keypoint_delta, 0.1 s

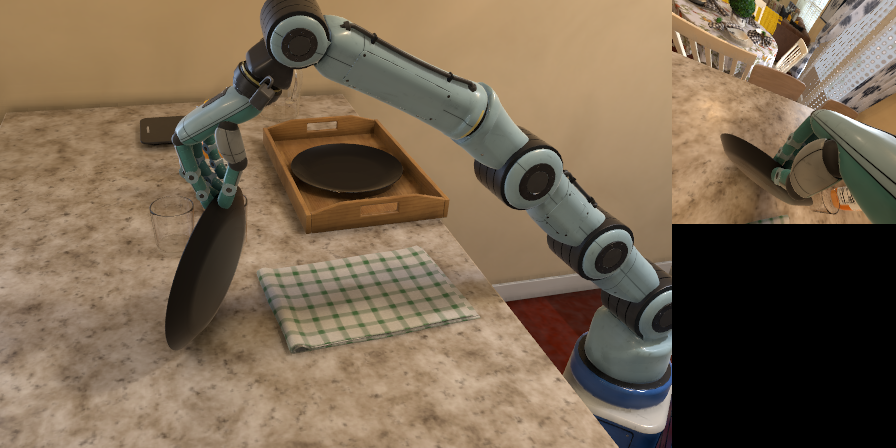R -154 443 817, 6 100 -1, -99 6 15, 0, tips 19 44 147, 25 61 149, 5 60 148, -15 60 144, -33 59 130. Camera 693, 2 51 86, 100 -4 0

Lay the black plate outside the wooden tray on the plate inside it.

R508508499482502503482498503t500500500i499500500m500501500r500501500l500501500
